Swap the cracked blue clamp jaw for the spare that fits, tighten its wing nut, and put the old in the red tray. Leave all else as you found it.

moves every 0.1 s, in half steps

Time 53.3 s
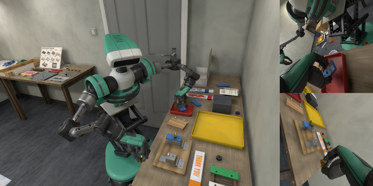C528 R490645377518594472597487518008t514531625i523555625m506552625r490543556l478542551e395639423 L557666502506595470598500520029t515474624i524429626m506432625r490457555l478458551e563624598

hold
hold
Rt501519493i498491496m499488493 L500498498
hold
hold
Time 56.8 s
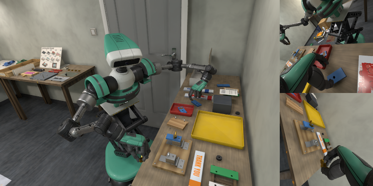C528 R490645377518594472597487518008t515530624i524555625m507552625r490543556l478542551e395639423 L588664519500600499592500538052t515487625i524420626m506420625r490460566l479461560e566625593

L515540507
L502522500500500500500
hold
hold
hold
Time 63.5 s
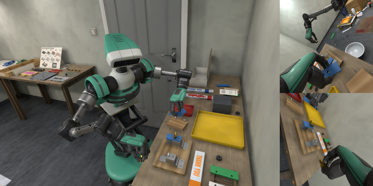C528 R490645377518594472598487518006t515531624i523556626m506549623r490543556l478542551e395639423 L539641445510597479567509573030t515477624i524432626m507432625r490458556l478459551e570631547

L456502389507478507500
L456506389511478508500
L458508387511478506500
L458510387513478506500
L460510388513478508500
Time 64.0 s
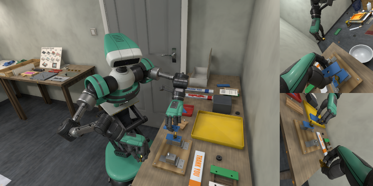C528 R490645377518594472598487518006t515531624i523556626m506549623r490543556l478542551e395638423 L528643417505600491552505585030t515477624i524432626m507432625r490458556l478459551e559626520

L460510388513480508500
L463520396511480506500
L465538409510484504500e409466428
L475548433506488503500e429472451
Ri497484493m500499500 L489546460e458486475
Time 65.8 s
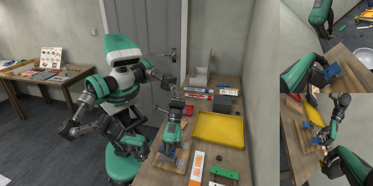C528 R490645377518594472597487518006t515531624i522556626m506549624r490543556l478542551e395638423 L520655394500600500538500592030t515477624i524432626m507432625r490458556l478459551e535618498

L500510500e504494501
L500512502e504500501
L500510502e504498503
L500510500e502498500
L500510500
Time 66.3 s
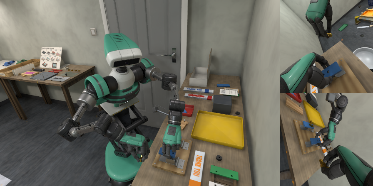C528 R490645377518594472597487518006t515531624i522556626m506549624r490543556l478542551e395638423 L521658394500600500538500593030t515477624i524432626m507432625r490458556l478459551e536617498

L500510500
L500508500
L500510502
L500510502
L500510502
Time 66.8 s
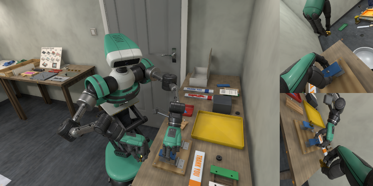C528 R490645377518594472597487518006t515531624i522556626m506549624r490543556l478542551e395639423 L521661394500600500538500593030t515477624i524432626m507432625r490458556l478459551e536618498

Lt504468489m498516493r500499500
Rt503519493i498484493m500500501 L500504502
L500498500
hold
Rt504518494m500497498
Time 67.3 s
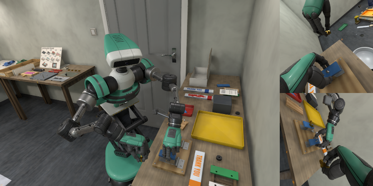C528 R490645377518594472597487518006t513532624i524556626m506551625r490543556l478542551e395639423 L521661393500600500538500593030t515477625i523432626m505432625r490457556l478459551e536618498

hold
hold
hold
Rt506518495 Lt502480495i499511497m500509497
L500498502t500497500i500502500m500502500
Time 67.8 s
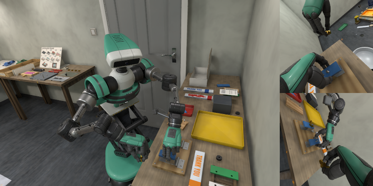C528 R490645377518594472597487518006t513532624i524556626m506550625r490543556l478542551e395639423 L521661393500600500538500593030t515477625i523432626m505432625r490457556l478459551e536618498

Lt500501500i500499500m500499500
L500496502t500501500i500498500m500499500
L500490502t501501500i500498500m500498500
L500482502t501502500i500498500m500498500
L500468500t500506499i500494499m500493499r500501502l500501501
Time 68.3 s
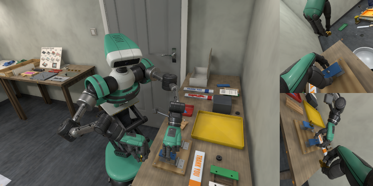C528 R490645377518594472597487518006t514532624i524556626m506550625r490543556l478542551e395639423 L521660394500600500538500593036t515480625i524429626m505429626r490457556l478459551e537618498

L502456502t500508499i500491499m500490499r500502504l500501503
L509444510496500499500i500492500m501493500r500502507l501503504e517468509
R502498502 L521442520492500497500t500503500l501501505
R515498509504500503500 L541454535487500496500i500499500
R533500518509500506500t506519494 L554472550481500495500r500500502l500500502
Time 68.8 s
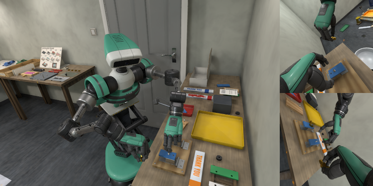C528 R491645377518594472598487518006t514531624i524556626m506550625r490543556l478542551e396639422 L524647397502600495538504592053t515488624i524420625m506420625r490459563l479461557e544612503

R560502530516500511500 L565486558479500494500t500499500r500500502l500500502
R582504544522500514500 L565488560479500494500e581504587
R596504553528500517500 L563488559479500492500l500500502
R598506553528500517500 L561488559479500492500r500501501
R591518548524500516500 L554490552481500495500
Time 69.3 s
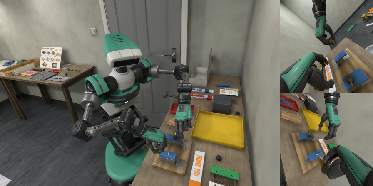C528 R510646389505599491599496516006t514531624i524556626m506550625r490543556l478542551e418637419 L540644411509597476538519590052t515487624i524420625m506420625r490459566l478461559e563613525

R576534541518500511500 L547492545483500495500
R550542529 L533496532489500496500
R526538515 L521496520492500497500
R507522505500500500500 L509498510
hold
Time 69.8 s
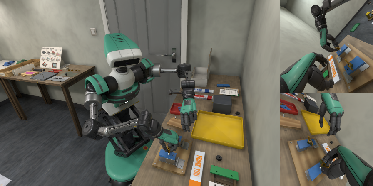C528 R522654396500600500599500516006t514531624i524556626m506550625r490543556l478542551e428639421 L549643418512593466539527588052t515487624i524420625m506420625r490460566l478461560e569616537

hold
R500500500t507519494
hold
hold
hold
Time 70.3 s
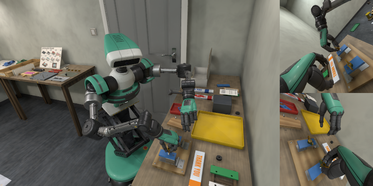C528 R522655396500600500599501516006t515531625i524556626m506550624r490543556l478542551e428639421 L549643418512593466539527588052t515487624i524420625m506420625r490460566l478461560e569616537

R498500500t505513496i497488495m500499500 L500498500
R497502495
R497506495
R498508498
R500510500
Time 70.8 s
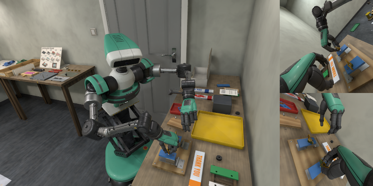C528 R521656395500600500599500516007t516531625i523556626m506549625r490543556l478542551e428640421 L549643418512593466539527588052t515487624i524420625m506420625r490460566l478461560e569616537

R500510500
R500510500
R500498500t503515496i498487495
Ri498486495
hold
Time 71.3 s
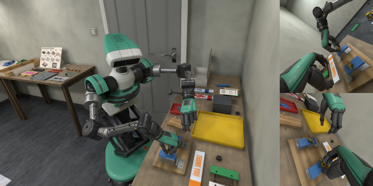C528 R521656395500600500599501516007t516531624i524556626m506550625r490543556l478542551e428640421 L549643418512593466539527588052t515487624i524420625m506420625r490460566l478461560e569616537

hold
hold
hold
Rt504513496i496488495
hold
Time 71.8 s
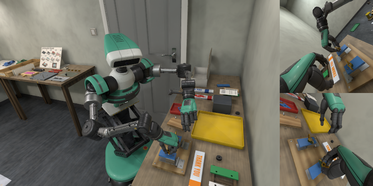C528 R521656395500600500599500516007t515531624i525556626m506550625r490543556l478542551e428640421 L549643418512593466539527588052t515487624i524420625m506420625r490460566l478461560e569616537

hold
hold
hold
R498502500
R498506500
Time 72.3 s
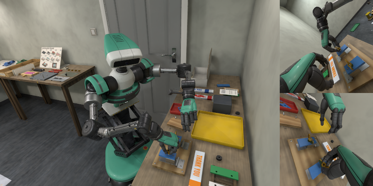C528 R521657395500600500599500516007t515531624i524556626m506550625r490543556l478542551e428640421 L549643418512593466539527588052t515487624i524420625m506420625r490460566l478461560e569616537

R498508500
R500510500
R500510502t503514496i497487494
Rt503515496i497486494m500498499
R498498502t504519494i497485494m500497498
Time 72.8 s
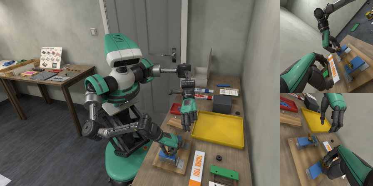C528 R521658395500600499599500516007t514531624i523556626m506550625r490543556l478542551e428641421 L549643418512593466539527588052t515487624i524420625m506420625r490460566l478461560e569616537

hold
hold
Ri497484493m499496498
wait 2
R500500502t503512497i498490496m500498499
R502500502t501503500i499498500m501500500
R501500504t500499500i500501500m500501500
R503500509t500499500i500502500m500502500
R505500519t500499500i500502500m500503500
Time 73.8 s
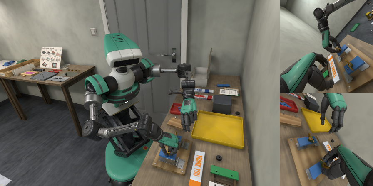C528 R522658395500600499599501516010t514529625i524558626m506551624r490543556l478542551e428641421 L549643418512593466539527588052t515487624i524420625m506420625r490460566l478461560e569616537

R509498532t501498500i500503500m500504501
R525498545502500500500t501495499i500508499m500511500r500499502l500499501
R542498542t502492498i500512499m500515499r500497503l501497503
R560500518t501486499i500515500m500518500r500498506l500499504
R564500491t501487499i500513500m501516500r500499504l500499503
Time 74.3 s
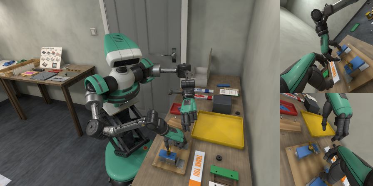C528 R531658402499600500599501516045t516512624i524573625m506571625r490540561l478540554e433641422 L548642419512593466539527588052t515487624i524420625m506420625r490460566l478461560e569616537

R549500462t501492499r500500503l501499505
R520500443i500503500r500500502
R484498440t498501500r500500502l501500504
R455498454498502498500t495502500r500500502l500500502
R438500481498504498500t493501501r500500502
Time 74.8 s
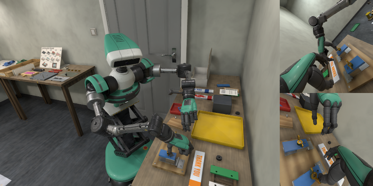C528 R531658391500600500599500515053t516510623i524578625m507578625r490540564l479539559e439637423 L549643419512593466539527588052t515487624i524420625m506420625r490460566l478461560e569616537

R437502512500506500500t495500501r500500502
R458500542500512500500
R486498557500516500500
R522500552500520500500t503501500
R547500534502520500500
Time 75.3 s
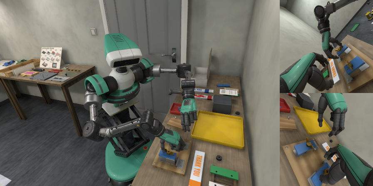C528 R526658400500600500600500502055t511508624i524578625m507578625r490540566l479539560e428643422 L548642418512593466539527588052t515487624i524420625m506420625r490460566l478461560e569616537

R560500504502520500500t504502500
R557500473500520500500t504504500e550476504
R535498447498522500500t504505500
R507498432498522500500t501506500
R472500438500520500500t499505500
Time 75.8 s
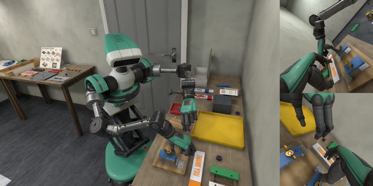C528 R535658391500600500599500484051t519512624i524578625m507578625r490540566l479539560e438638423 L549643419512593466539527588052t515487624i524420625m506420625r490460566l478461560e569616537

R447500454500520500500t497504500
R435500487500520500500t496501500
R442500521500520500500t496499500
R466500547500520500500t497496500
R494500558500520500500t498495500
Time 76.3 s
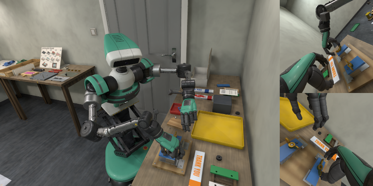C528 R523658392500600500594500466048t513515624i524578625m507578625r490540566l479539560e425642421 L548643418512593466539527588052t515487624i524420625m506420625r490460566l478461560e569616537

R528500547500520500500t500495500
R550500527500520500500t502496501
R558500496500520500500
R550500466500520500500t504501501
R526498442500520500500t504504500
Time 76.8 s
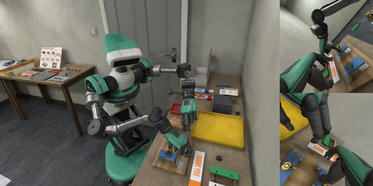C528 R534659393500600501587501451057t515506625i524578625m507578625r490540566l479539560e434642423 L549643419512593466539527588052t515487624i524420625m506420625r490460566l478461560e568616537

R497498435500520500500t503506500
R463498445498522500500t500506499
R441500466498520500500t498505499e451502488
R433500499498520500500t496503499
R442502529500520500500
